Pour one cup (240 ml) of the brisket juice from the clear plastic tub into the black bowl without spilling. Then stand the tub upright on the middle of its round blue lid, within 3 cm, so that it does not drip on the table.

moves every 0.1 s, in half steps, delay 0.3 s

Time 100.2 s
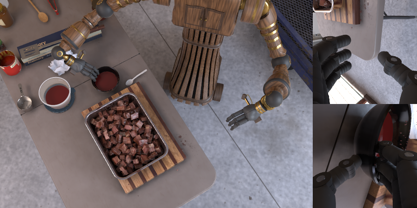C569 R400992486572563471558422476003t500487644i523511647m500507647r477513648e420938560 L581952400432568474562573529039t500529645i523471646m500472647r477472647e650955484

Rt500481500i500516499m500518500r500515499
Rt500483500i500515500m500518500
Rt500490500
Rm500506500
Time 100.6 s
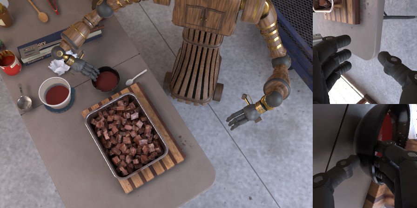C569 R401992486573562471557422476012t500482644i523515647m500512646r477517647e421938560 L581952400432568474562573529039t500529645i523471646m500472647r477472647e650955484

R500494500
R500484500
R498472501
R498460504
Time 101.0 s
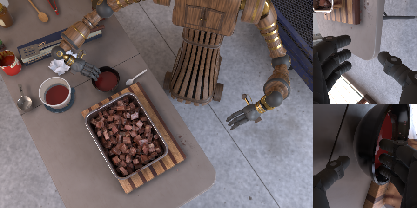C569 R401992486573562471557421476044t500468645i523530646m500529646r477530647e421938560 L581952400432568474562573529039t500529645i523471646m500472647r477472647e650955484

R495444504
R492430506500502503500
R487422510502506506500
R483418514503508508500
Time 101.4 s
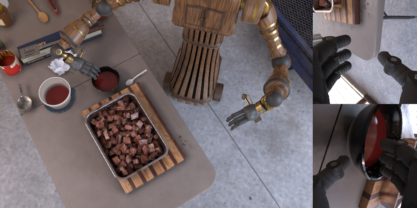C569 R400986486573562471557422476044t500468645i523530646m500530646r477530647e419935562 L581952400432568474562573529039t500529645i523471646m500472647r477472647e650955484

R481424515503508508500
R483436514503508508500
R489456509502506506500
R494472505
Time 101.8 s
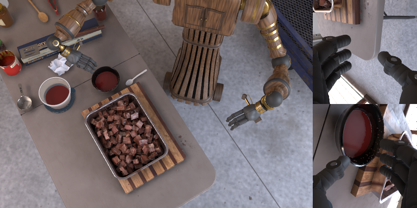C569 R397970488569566469560425472044t500468645i523530646m500530646r477530647e413923571 L581952400432568474562573529039t500529645i523471646m500472647r477472647e650955484

hold
R498496501500500500500
hold
hold
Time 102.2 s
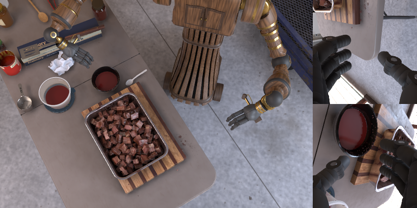C569 R395960490564569467562428468044t500468645i523530646m500530646r477530647e409908576 L581952400432568474562573529039t500529645i523471646m500472647r477472647e650955484

hold
hold
hold
R498502501
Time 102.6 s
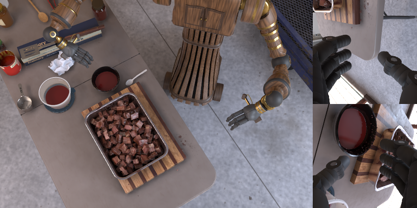C569 R395959490564569467562428468044t500468645i523530646m500530646r477530647e409907577 L581952400432568474562573529039t500529645i523471646m500472647r477472647e650955484

hold
hold
hold
hold
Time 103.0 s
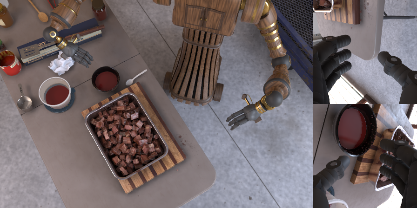C569 R394959490564569467562428468044t500468645i523530646m500530646r477530647e409907577 L581952400432568474562573529039t500529645i523471646m500472647r477472647e650955484

hold
hold
hold
hold
